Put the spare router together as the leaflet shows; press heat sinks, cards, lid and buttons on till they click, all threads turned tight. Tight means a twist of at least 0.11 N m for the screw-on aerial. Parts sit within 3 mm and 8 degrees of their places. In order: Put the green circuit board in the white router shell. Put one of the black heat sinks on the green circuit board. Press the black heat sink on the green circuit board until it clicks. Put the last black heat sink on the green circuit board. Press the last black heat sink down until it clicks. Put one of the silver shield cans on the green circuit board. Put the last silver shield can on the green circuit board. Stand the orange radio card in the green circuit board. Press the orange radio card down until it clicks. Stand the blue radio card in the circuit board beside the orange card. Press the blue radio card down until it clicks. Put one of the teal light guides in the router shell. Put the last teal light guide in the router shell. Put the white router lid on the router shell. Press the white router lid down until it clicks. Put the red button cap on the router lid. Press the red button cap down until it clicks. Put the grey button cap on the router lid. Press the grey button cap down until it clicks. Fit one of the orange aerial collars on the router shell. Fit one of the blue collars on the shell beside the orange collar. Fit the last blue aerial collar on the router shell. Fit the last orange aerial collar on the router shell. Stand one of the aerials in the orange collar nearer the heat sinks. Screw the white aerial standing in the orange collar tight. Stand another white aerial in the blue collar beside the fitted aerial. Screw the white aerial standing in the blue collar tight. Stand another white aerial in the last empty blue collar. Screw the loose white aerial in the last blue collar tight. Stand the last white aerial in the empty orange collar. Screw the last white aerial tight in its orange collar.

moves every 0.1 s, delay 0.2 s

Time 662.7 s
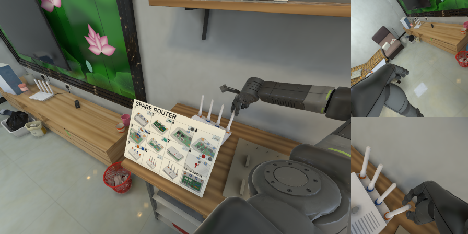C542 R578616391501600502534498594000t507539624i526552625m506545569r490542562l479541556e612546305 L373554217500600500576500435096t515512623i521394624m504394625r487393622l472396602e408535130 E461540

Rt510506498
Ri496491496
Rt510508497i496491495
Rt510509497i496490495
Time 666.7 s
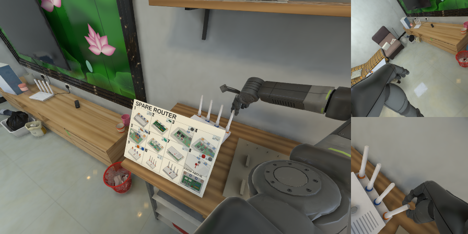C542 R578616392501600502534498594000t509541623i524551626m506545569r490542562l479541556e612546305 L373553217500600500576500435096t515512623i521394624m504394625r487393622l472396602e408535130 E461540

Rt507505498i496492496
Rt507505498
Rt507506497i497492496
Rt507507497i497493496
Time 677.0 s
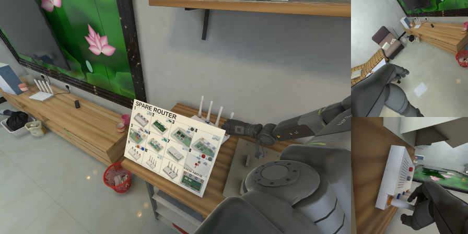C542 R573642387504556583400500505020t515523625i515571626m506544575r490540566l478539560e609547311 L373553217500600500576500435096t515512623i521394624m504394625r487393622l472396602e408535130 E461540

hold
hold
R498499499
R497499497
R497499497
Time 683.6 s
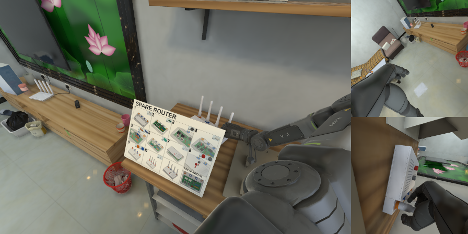C542 R573644386508555583400500509018t515524624i515570626m507544574r490540566l478539559e608547312 L373554217500600500576500435096t515512623i521394624m504394625r487393622l472396602e408535130 E461540

R500501500499484500500
R500500500500492500500
R499499500500497500500
hold
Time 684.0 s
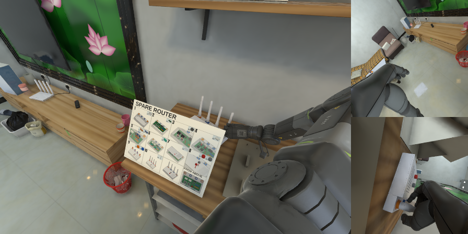C542 R573645386484556581402500480018t515524624i515570626m507544574r490540566l478539559e606549315 L373554217500600500576500435096t515512623i521394624m504394625r487393622l472396602e408535130 E461540

hold
R498499500
R497499499
hold
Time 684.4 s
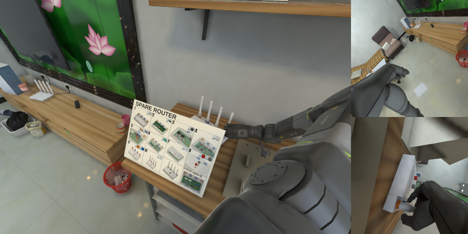C542 R573645386483556581402500480018t515524624i515570626m507544574r490540566l478539559e606549315 L373554217500600500576500435096t515512623i521394624m504394625r487393622l472396602e408535130 E461540

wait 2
Rt500502500i500497500
Rt500505500i500494500
hold
Rt500504500i500494500
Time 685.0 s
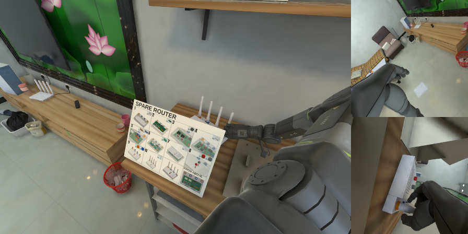C542 R573645385483556581402500480016t515525624i515568626m507544574r490540566l478539559e606549315 L373554217500600500576500435096t515512623i521394624m504394625r487393622l472396602e408535130 E461540

Rt500504500i501494500
Rt500504500i501494500
Rt500499500i501494500
Rt501506499i501493498
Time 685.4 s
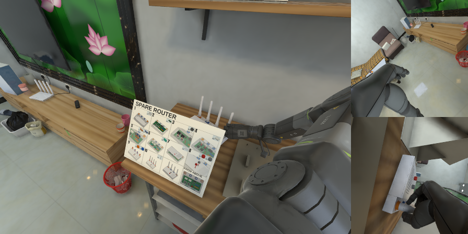C542 R573645385483556581402500480008t515529625i516561626m507544574r490540566l478539559e606549315 L373554217500600500576500435096t515512623i521394624m504394625r487393622l472396602e408535130 E461540

R499499501t502518494i503483493m500500498r500500497l501501498
Rt503529489i505474487m500500497
Rt503531487i505471485m500500497r500500497l501501497
Rt503531487m500500497r500500497
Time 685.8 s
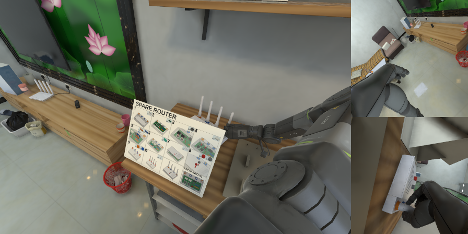C542 R573645385483556581402500480005t515531624i516558625m507544572r490540564l479540557e606549315 L373554217500600500576500435096t515512623i521394624m504394625r487393622l472396602e408535130 E461540

Rm500500497r500500497l500500498
Ri505471485m500500497r500500497l500500498
Rm500500497r500500497l500500498
hold
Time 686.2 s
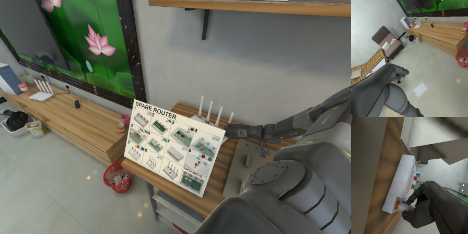C542 R573644385483556581402500480005t515531624i516558625m507544568r490540560l479540555e606549315 L373554217500600500576500435096t515512623i521394624m504394625r487393622l472396602e408535130 E461540

R498499500500504500500m500500497r500501497l500501498
R497499500500511500500
R496500500500517500500m500500497l500501498
R496500500500520499500
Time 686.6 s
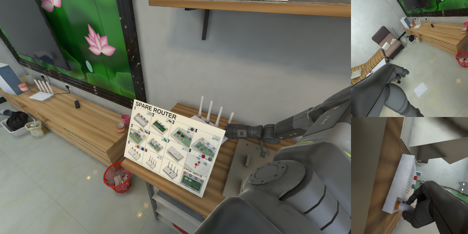C542 R572645385488556582401499485005t515531624i516558625m507544565r490541558l478541553e606548315 L373554217500600500576500435096t515512623i521394624m504394625r487393622l472396602e408535130 E461540

R496500501500520499500t505531487m500501498r499501499l500501499
R496501501500519500500
R497501501500519500500i505473487r500501499
R497501501500520500500
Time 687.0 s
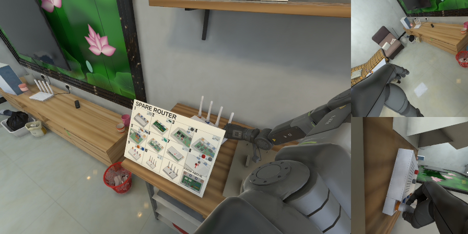C542 R572645386512556582401499514006t513529624i516556625m507545563r490542556l478542551e607547313 L373554217500600500576500435096t515512623i521394624m504394625r487393622l472396602e408535130 E461540

R497501501499518499500r500502499
R498501500500513499500
R499501500500509499500
R500501500500507500500t508533486i505475488
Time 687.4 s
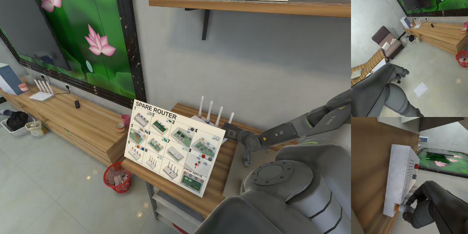C542 R572645386527556578406500533007t513529625i516556624m507545563r490543556l478542551e607548314 L373554217500600500576500435096t515512623i521394624m504394625r487393622l472396602e408535130 E461540

R499501500500507500500
R499501500499507500500
R499501500499508500500
R499501500500508500500
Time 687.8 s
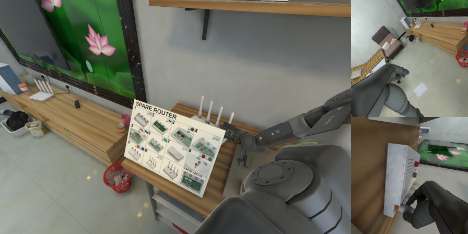C542 R572645386534556576409500541006t512529625i516556624m507545562r490543556l478542551e607549314 L373554217500600500576500435096t515512623i521394624m504394625r487393622l472396602e408535130 E461540

R499501500500507499500
R499501500500507499500t510533486i505476488
R499501500500507499500
R499501500500508500500
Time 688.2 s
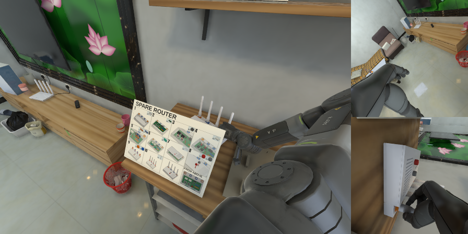C542 R572645386541556572413500550007t512529625i516556624m507545562r490543556l478542551e606550315 L373554217500600500576500435096t515512623i521394624m504394625r487393622l472396602e408535130 E461540

R500499500500498500500
hold
Ri504478490
hold
